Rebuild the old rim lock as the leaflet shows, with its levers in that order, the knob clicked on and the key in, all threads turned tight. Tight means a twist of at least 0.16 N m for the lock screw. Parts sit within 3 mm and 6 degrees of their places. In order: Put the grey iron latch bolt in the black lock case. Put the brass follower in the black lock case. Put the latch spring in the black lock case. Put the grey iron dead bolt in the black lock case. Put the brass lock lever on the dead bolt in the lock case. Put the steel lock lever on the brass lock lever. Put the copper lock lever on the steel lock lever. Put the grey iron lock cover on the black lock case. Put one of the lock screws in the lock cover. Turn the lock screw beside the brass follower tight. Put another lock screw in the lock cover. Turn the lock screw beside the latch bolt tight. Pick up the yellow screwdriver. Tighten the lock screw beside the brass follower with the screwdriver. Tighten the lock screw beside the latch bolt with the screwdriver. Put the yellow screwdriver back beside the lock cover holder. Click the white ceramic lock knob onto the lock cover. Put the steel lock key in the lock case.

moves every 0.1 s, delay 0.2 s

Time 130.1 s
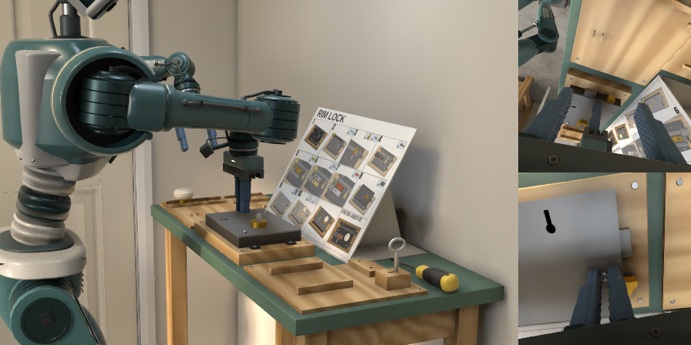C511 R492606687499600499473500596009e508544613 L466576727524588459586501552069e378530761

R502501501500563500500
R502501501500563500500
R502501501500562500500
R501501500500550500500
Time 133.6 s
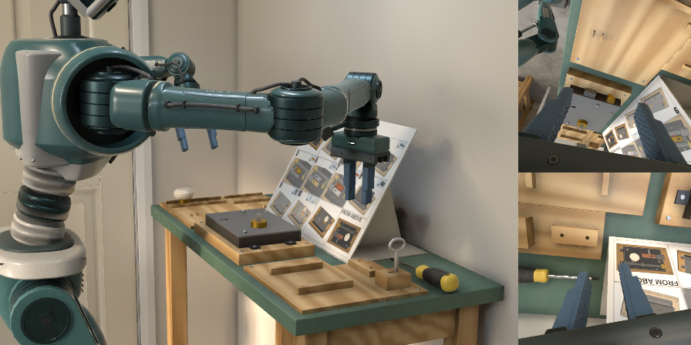C511 R554587625499600501423499564031e514535560 L466576727524588459586501552069e378530761

R539516472499458499500
R536520476500459499500
R531527481500460499500
R524532486500463499500
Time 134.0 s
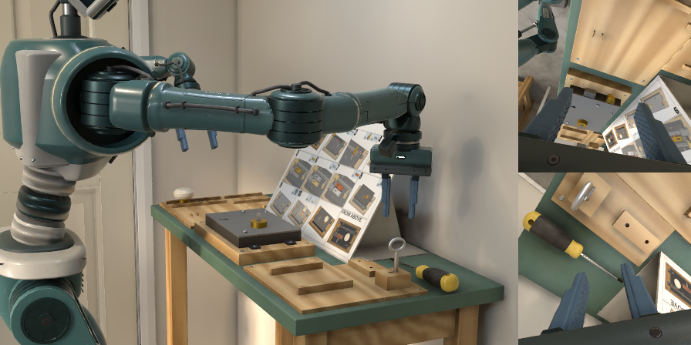C511 R570592612499600500401499512036e515537562 L466576727524588459586500552069e378530761

R515531492500471499500
R507525497500481499500
R502514500500490499500
R501506500
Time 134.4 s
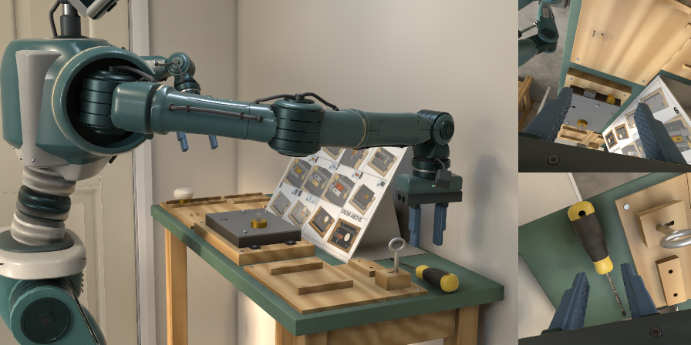C511 R579604606499600500406499466036e515542567 L466576727524588459586501552069e378530761

hold
R500500501
hold
hold
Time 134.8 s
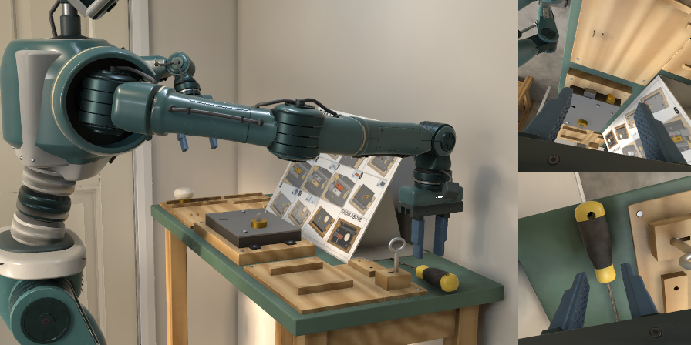C511 R579606606500600500408500461036e515542567 L466576727524588459586501552069e378530761

R501506501500501500500
R501513501
R501517501499501500500
R501516501
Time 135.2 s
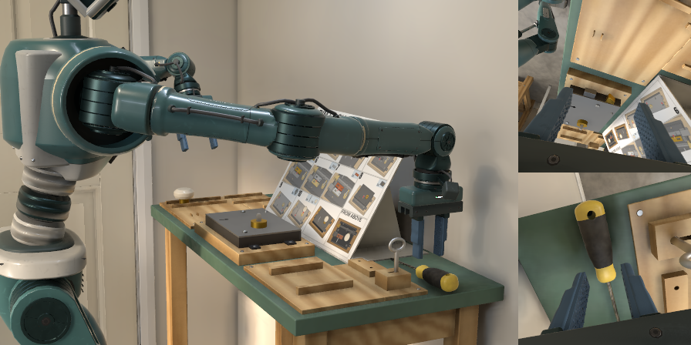C511 R580608607500600500408500462036e515544569 L466576727524588459586501552069e378530761

R500516500
R500514500
R500509500
hold
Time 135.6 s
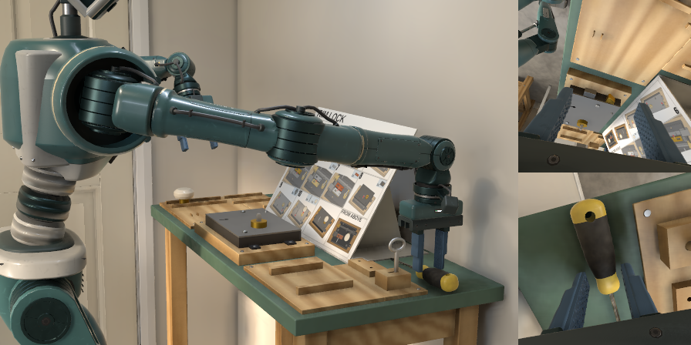C511 R580615607500600499407499462036e515547571 L466576727524588459586501552069e378530761

hold
R500499500500500500478
hold
hold
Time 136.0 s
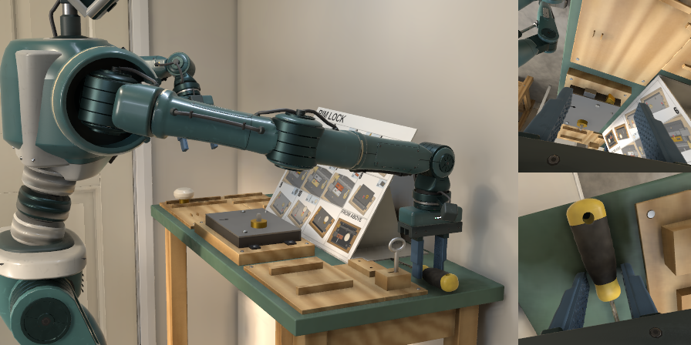C511 R580616607500600499407500462036e515547571 L466576727524588459586501552069e378530761

R500500500
hold
hold
R500489500501503500500 L502489496501504498500
R499476500502506500500 L505478491501509495500
